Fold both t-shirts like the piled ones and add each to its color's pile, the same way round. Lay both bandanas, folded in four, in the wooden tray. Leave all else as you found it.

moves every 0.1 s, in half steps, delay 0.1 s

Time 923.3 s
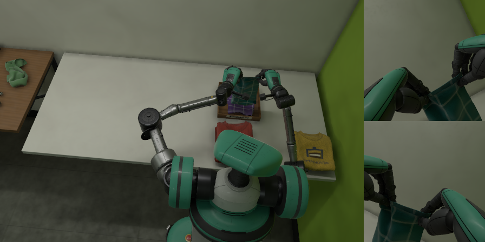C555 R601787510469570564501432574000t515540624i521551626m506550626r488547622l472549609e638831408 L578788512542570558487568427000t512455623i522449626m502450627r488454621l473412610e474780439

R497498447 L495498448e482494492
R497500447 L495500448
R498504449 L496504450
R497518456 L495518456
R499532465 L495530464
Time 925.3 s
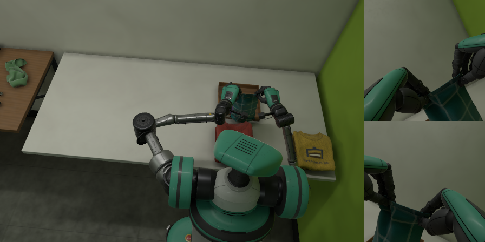C555 R600797493469570564500433574000t515540624i521551626m506550626r488547622l472549609e641841392 L576798495542570557487567427000t512455623i522449626m502450627r488454621l473412610e468785436

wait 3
R502496500 L498494500
R502490500 L498488498
R500480498 L497480496
R499474496 L497474496
R499472494 L497472496
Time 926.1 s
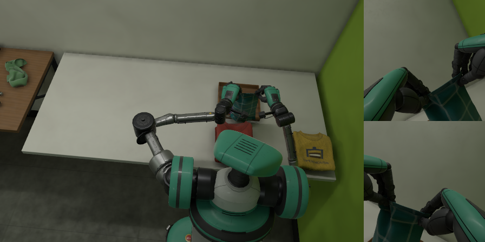C555 R599795493469570564500433574000t515540624i521551626m506550626r488547622l472549609e641840393 L576796495542570557487567427000t512455623i522449626m502450627r488454621l473412610e468784436

R499474494 L497472496
R499476496 L497474496
R499478496 L497476496
R500482498 L498482498
R500488498 L498486498
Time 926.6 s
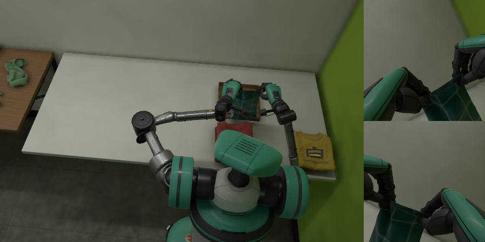C555 R599789492469570564500433574000t515540624i521551626m506550626r488547622l472549609e641838397 L576790494542570557487567427000t512455623i522449626m502450627r488454621l473412610e467781436

R500492498
hold
hold
hold
hold
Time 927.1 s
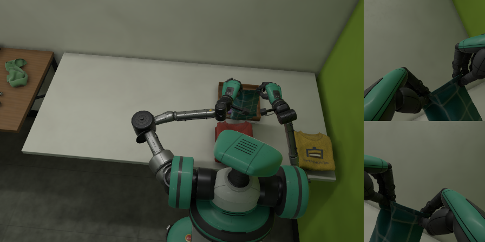C555 R599788491469570564500433574000t515540624i521551626m506550626r488547622l472549609e641837398 L576788494542570557487567427000t512455623i522449626m502450627r488454621l473412610e467781436

hold
hold
hold
hold
hold
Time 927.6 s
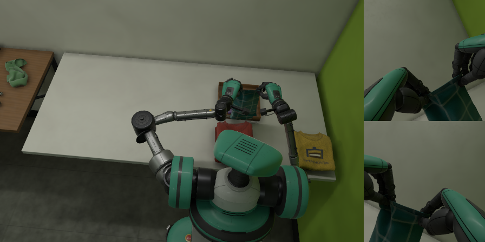C555 R599788491469570564500433574000t515540624i521551626m506550626r488547622l472549609e641837398 L576788494542570557487567427000t512455623i522449626m502450627r488454621l473412610e467781436

R500502502 L498502500
R500508502 L498506500e498496498
R502514500 L500512500
R502516500 L500516500
R502518500 L500518500
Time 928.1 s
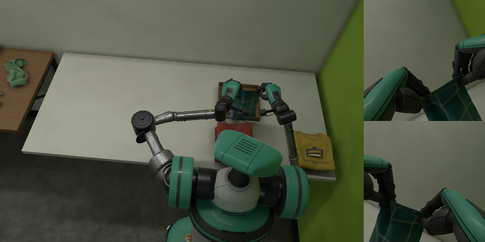C555 R599790491469570564500433574000t515540624i521551626m506550626r488547622l472549609e641838397 L576790494542570557487567427000t512455623i522449626m502450627r488454621l473412610e467781436

R500520502 L498518502
R500520502 L498520502
R502520502 L498520500
R502520500 L500518500
R502518500 L500518500
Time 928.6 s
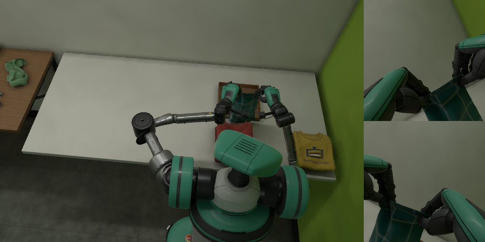C555 R599795492469570564500433574000t515540624i521551626m506550626r488547622l472549609e641840393 L576795494542570557487567427000t512455623i522449626m502450627r488454621l473412610e467784436

R502518502 L498516502
R500514502 L498514500
R500512502 L498510500
R502508500 L498508500
R502504500
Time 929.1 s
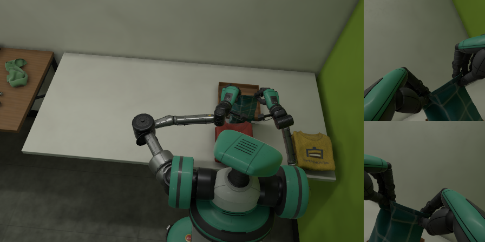C555 R599798492469570564500433574000t515540624i521551626m506550626r488547622l472549609e641841390 L576799494542570557487567427000t512455623i522449626m502450627r488454621l473412610e467786436

hold
hold
hold
hold
hold
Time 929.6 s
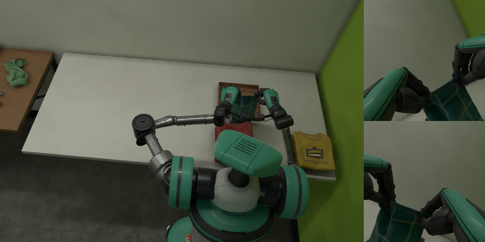C555 R599799492469570564500433574000t515540624i521551626m506550626r488547622l472549609e641842390 L576799494542570557487567427000t512455623i522449626m502450627r488454621l473412610e467786436

hold
R503500505 L500500508
R503500514 L501500514e503494504
R505500523 L503500524e505492505
R506500529 L504502530
R507500533 L505502534
R505502534 L503502532
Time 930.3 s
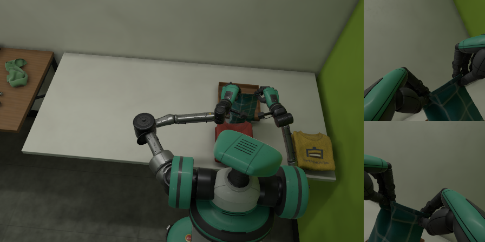C555 R600799496469570564500433574000t515540624i521551626m506550626r488547622l472549609e641841392 L576800498542570557487567427000t512455623i522449626m502450627r488454621l473412610e468786437

R505504532 L503502532
R503504532 L501506535
R503506532 L501506535
R503508532 L503506532
R505508532 L503506532e509496504
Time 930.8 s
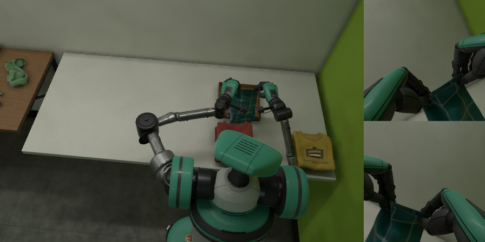C555 R600800504469570564500433574000t515540624i521551626m506550626r488547622l472549609e640839397 L577801506542570557487567427000t512455623i522449626m502450627r488454621l473412610e471787438

R505506532 L503508532
R503504532 L503504532
R503506532 L503506532
R503504532 L503504534
R503506532 L503504534
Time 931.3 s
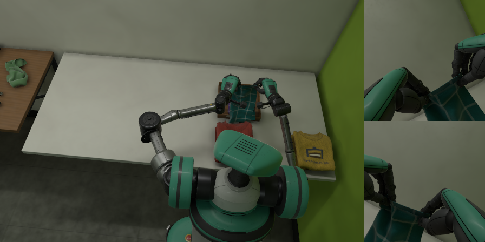C555 R601802512469570564500433574000t515540624i521551626m506550626r488547622l472549609e639837401 L578803514542570557487567427000t512455623i522449626m502450627r488454621l473412610e474787439

R503504532 L503504532
R503504532 L502504530
R504502528 L502502528500500500500
R503502524498500500500 L503500526498500500500e513490505
R502502518 L502500520
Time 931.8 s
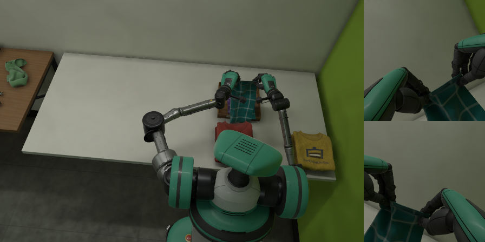C555 R602804520469570564500433574000t515540624i521551626m506550626r488547622l472549609e637834405 L579805522542570557487567427000t512455623i522449626m502450627r488454621l473412610e478788440

R500500512 L500500512
R499500506 L499502506
hold
hold
hold
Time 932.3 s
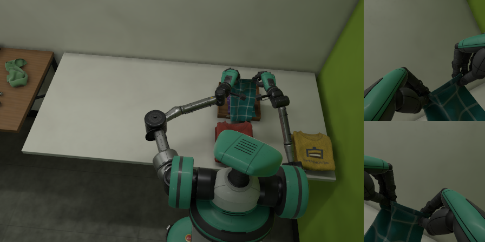C555 R602804523469571563500433575000t515540624i521551626m506550626r488547622l472549609e637832407 L579805526542571557487567427000t512455623i522449626m502450627r488454621l473412610e479787441

hold
L500498498
hold
L500498498
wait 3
R501502504 L499502504
R502506510 L500506508
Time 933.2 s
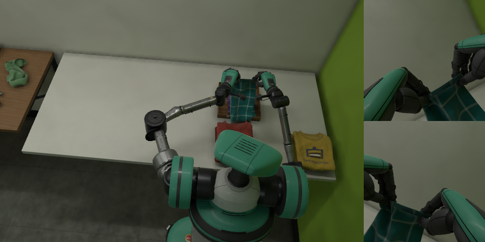C555 R602804523469571563500433575000t515540624i521551626m506550626r488547622l472549609e637833407 L579805525542571557487567427000t512455623i522449626m502450627r488454621l473412610e479787441

R501510516 L501510516
R502512520 L502512520
R503514522 L501514524
R503514522 L501514522
R503512522 L503512522
